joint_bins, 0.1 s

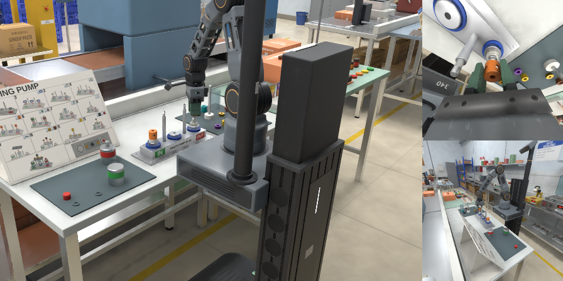R joints 16 14 132 0 34 -71, 377 -93 116, 0 0 -100, 81 -58 0, 29. Torso joints 510. Base. Camera -704 1056 730, 59 -69 -43, -75 -66 4

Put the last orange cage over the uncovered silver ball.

128 130 128 128 126 128 66 128 128 128 128
